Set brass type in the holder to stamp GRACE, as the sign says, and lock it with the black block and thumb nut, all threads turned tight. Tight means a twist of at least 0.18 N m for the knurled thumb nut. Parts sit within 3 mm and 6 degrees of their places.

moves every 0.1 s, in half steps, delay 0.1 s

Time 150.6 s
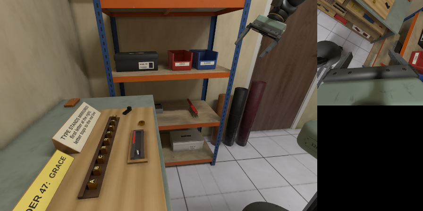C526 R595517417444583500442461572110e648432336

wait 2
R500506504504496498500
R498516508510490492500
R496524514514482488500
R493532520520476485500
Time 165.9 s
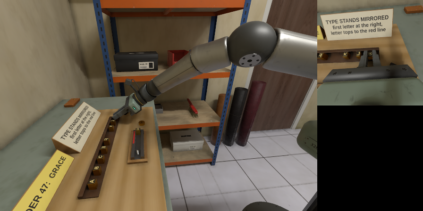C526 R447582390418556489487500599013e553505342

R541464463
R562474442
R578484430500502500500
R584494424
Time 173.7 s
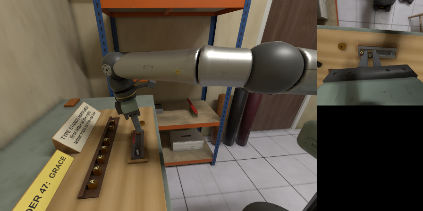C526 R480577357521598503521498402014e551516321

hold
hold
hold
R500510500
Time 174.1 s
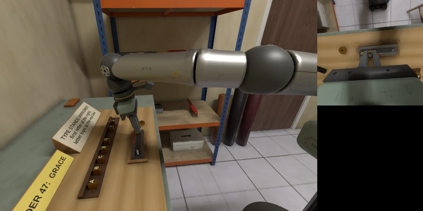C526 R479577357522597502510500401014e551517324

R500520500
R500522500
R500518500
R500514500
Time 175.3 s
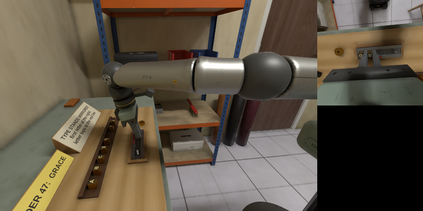C526 R479583357522597502510500401016e550520323

hold
hold
R500490500
R500472500
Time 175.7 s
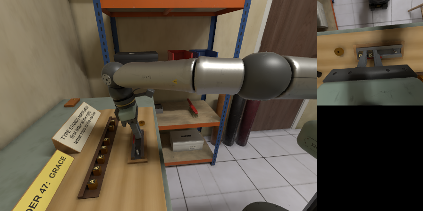C526 R479583357522597502510500401019e550520323

R498464496498490504500
R492468486494474510500
R487476474492452516503
R481482461489430524500
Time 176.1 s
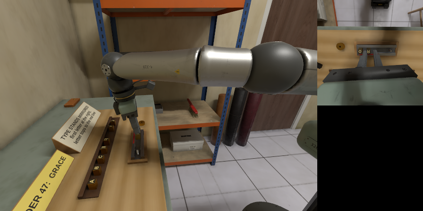C526 R478576355517599502525497403019e551515320

R477488453491414530500
R473490451495406534500
R473494451501406536500
R473498451507406536500e532466439
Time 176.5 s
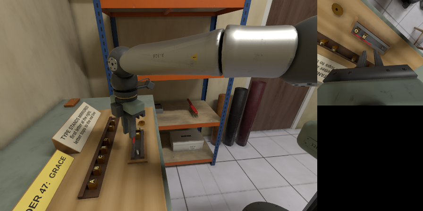C526 R473573345493600499579505439022e556506306

R474498449515406536504e532472443
R474500449521406537500
R474498449529408539503
R473500451535410539500
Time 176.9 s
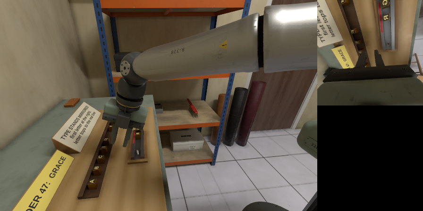C526 R467573334466594497594534506028e563499294

R475500451539414537500
R475500453541422537500e523484473
R475502453545426537504e521498469
R475504453551430538500e519520459
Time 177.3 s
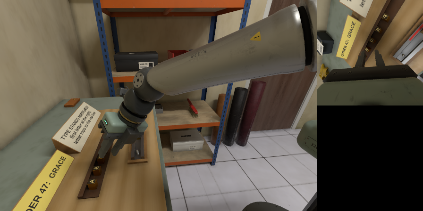C526 R461573323443582494557545568032e569494287

R475506455555434538500e517538453
R477508455557438538500e516558446
R479512461553446536500e516574446
R483516469543460527500
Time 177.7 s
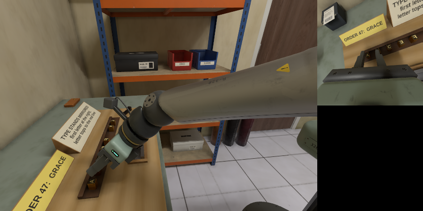C526 R456575314425566493506518598031e573501277

R489518482527476519500
R494510490514490510500
hold
hold
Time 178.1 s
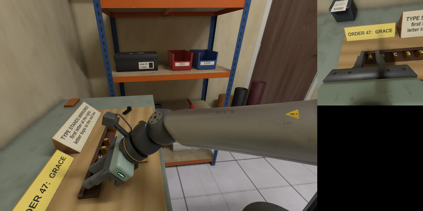C526 R454578310419558492490499599031e575514270

hold
R500510502
R500520502498498498500
R500522500
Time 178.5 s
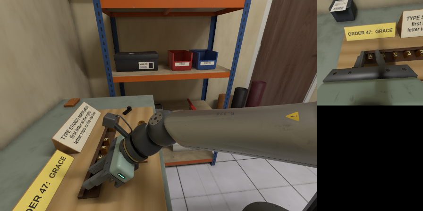C526 R454579310419558492490500599031e575514270

R500518500500500500500
R500512500
R500508500500500500478
hold
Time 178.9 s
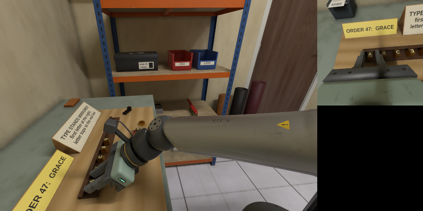C526 R454583310419558491489500599031e574517271

hold
hold
R500496500
R500480500
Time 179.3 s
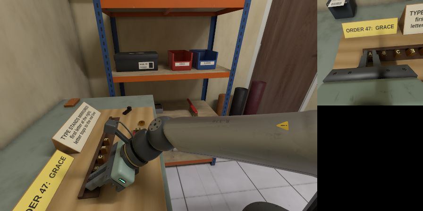C526 R454583310419559491489500599013e574517271

R504464504
R515458524
R527464549
R540476573
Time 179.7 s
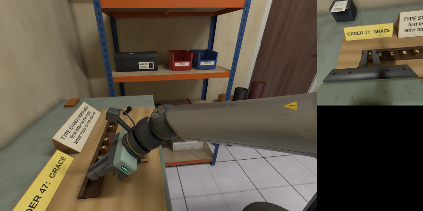C526 R457576314419559491489500599013e575512271

R551488590e490494514
R555494598
R555500598
R553504592
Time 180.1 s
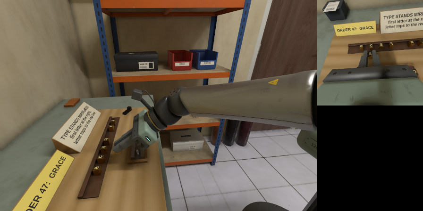C526 R468573333419559491489500599013e573509274

R548506581
R534510561
R521512539
R509508518
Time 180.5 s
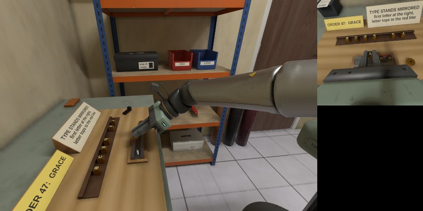C526 R477575349419559491489500599013e568509280

hold
hold
hold
R500510498
R500520498e498520496
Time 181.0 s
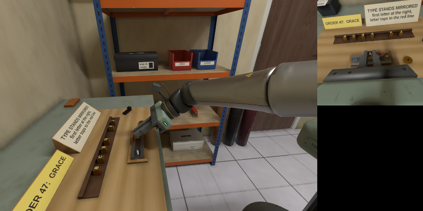C526 R478575350419559491489500599013e567510282

R500524500
R500520500
R502514502
R502512504
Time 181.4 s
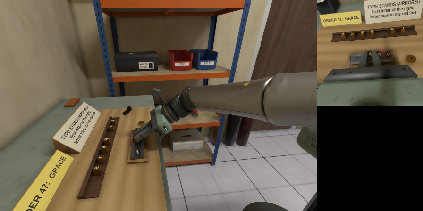C526 R478580350419559491489500599013e566514281

R498508510
R498502516
R500500514
R500502510
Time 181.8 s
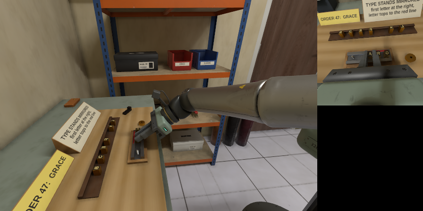C526 R478582352419559491489500599013e565515283

hold
hold
R500498500
hold
R500500500500500500510
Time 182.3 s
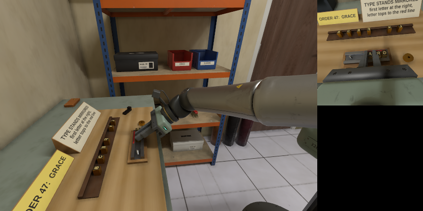C526 R478582354419559491489500599013e564515284

R500500500500500500505
hold
hold
R500496500
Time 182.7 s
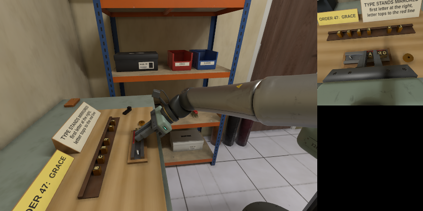C526 R478582354419559491489500599018e564515284

R500482500
R498468498
R490474490500500492500
R479486479501500482505
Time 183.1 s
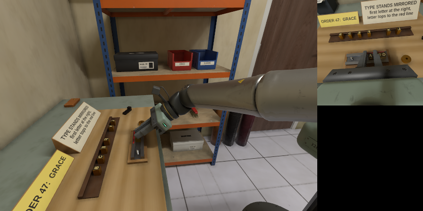C526 R477578354419559491489500599018e565513284

R461494465503500468500e504478502
R447496450505500456505e498484510
R440496442505500450500e487496524
R438498444506500448503e473516543
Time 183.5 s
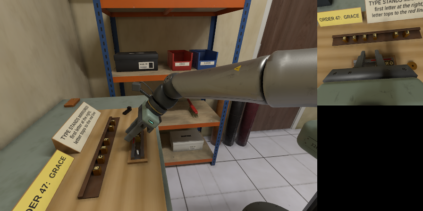C526 R469576346435576492489501599029e565508285

R443504450505500452500e464534557
R453506457505500460500
R461510461505500466500
R471516471503500476500
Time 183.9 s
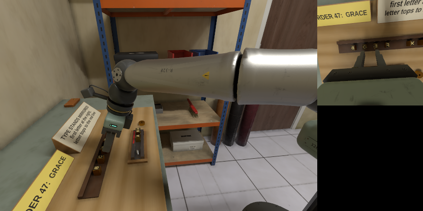C526 R457576335466594496489500599032e558514297

R483520481500500486500
R492510488
hold
hold
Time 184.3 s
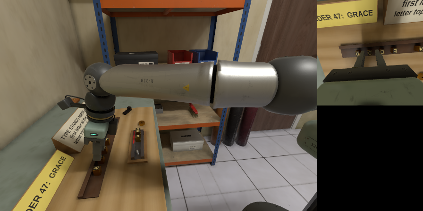C526 R453580331478598498490500599032e553519309

hold
R498510500
R500520500
R500522500
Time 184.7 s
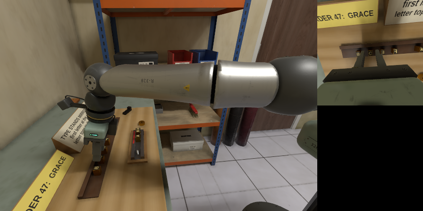C526 R453580330478597498489500599032e553520308

R500516498
R500512500
R500508500500500500478
hold
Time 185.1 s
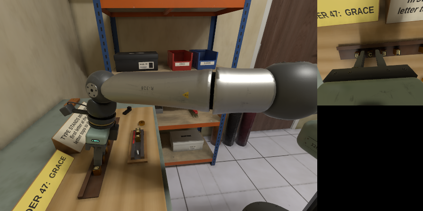C526 R453584330478597497489500599032e553522308

hold
hold
R500496500
R500480502500502500496
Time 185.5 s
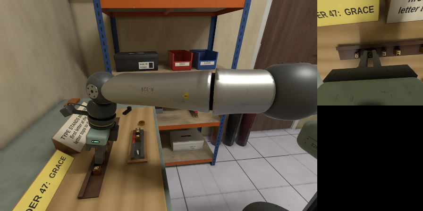C526 R453584330478597497489500599014e553522308

R502464502498508500500
R508464506494530496500
R516472512490554490500
R521482521486576486500
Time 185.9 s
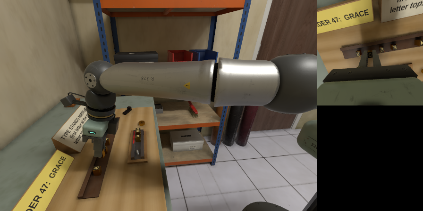C526 R454578331480598498506503600014e553519308

R527488523486592486500
R531494523488600484500
R531496521490602484500
R531498523492604484500
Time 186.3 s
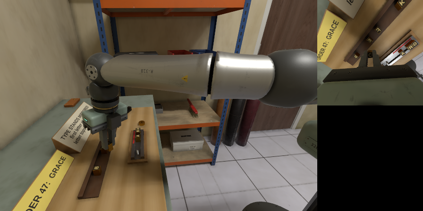C526 R460576336490600499570508571014e553517311

R533500521496604484500
R533500519498604486500
R533500519502604486500
R533498519504604484500
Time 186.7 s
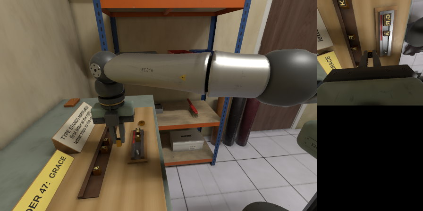C526 R467576341501600500600499500014e553517312

R533500519508604484500
R534500515510604486500e498516500
R532502513514602486500e500514502
R530504513516598486500e498510506
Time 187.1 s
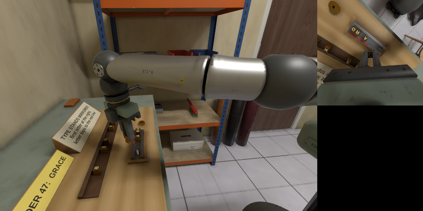C526 R475575345513599502569492428014e552519313

R526502513516588488500
R520506509512568492500
R514508506510546494500
R506504502506522496500
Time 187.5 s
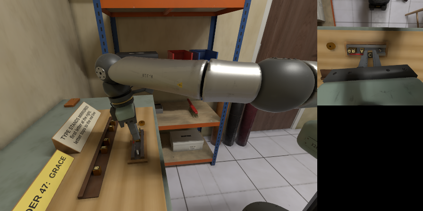C526 R480577347521598502516498401014e552521313

hold
R500500502
hold
R500500500
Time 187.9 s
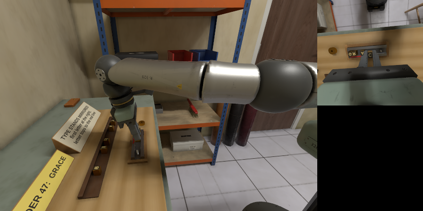C526 R480577347523597502511500401014e552521314

hold
R500506498
R500516500
R500522500
R500520500
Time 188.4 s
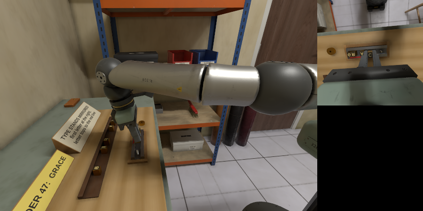C526 R480579347523597502511500401014e552522314

R500516500
R500514502
R500510506
R500504512
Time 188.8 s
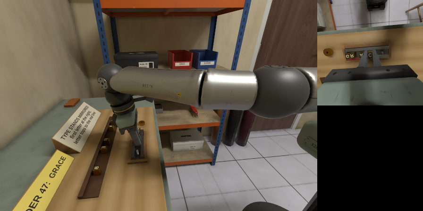C526 R480583347523597502511500401014e552524314

R498500516
R498500514
R500500508
R500500502
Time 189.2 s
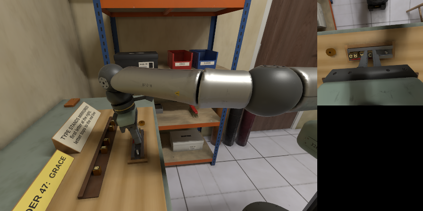C526 R480583350523597502511500401014e551524316

hold
hold
R500500500500502500510
R500500500500502500505
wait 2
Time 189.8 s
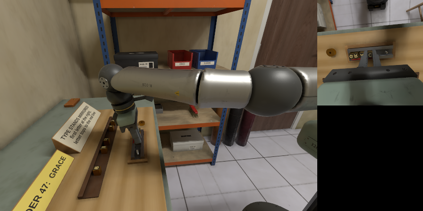C526 R480583350523597502510500401014e551525316

hold
hold
R500490500
R500472500
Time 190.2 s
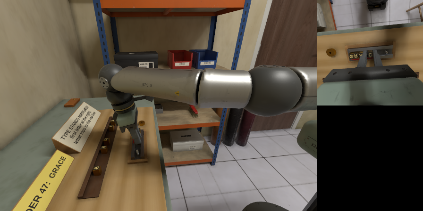C526 R480583350523597502510500400019e551525316

R498464500498490502500
R494470498496474506500
R488478496494452508503
R484486494494428510500
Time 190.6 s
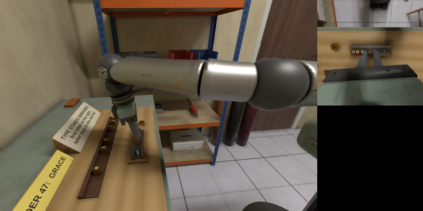C526 R479576350519598503524498403019e551521315

R480492493496412514505
R476494491498404514500
R476496491502398512500
R476498493506398510500e511502460
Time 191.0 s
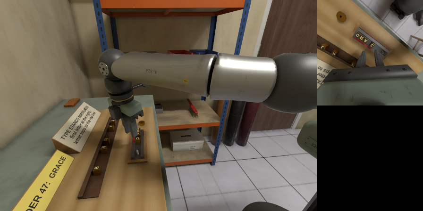C526 R474574349506599509580501440025e553518308

R476498489508398510505
R474500491510398512500
R472500491514398514500
R472500489518400517500
